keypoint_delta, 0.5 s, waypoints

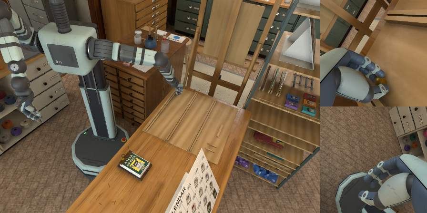R -578 785 689, 51 86 -9, -85 51 14, 14, tips 12 25 105, 20 52 105, 6 52 105, -8 34 55. L 187 1030 1185, 1 100 -1, -69 0 -72, 11, tips 13 -25 104, 20 -48 106, 5 -49 105, -8 -34 55. Base. Camera 1048, 3 71 71, 100 -4 0

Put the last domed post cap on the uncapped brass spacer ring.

R500500500504498499496502500m500500500r500500500 L500501500508499507492499492t500490497i499506498m500504497r500500497
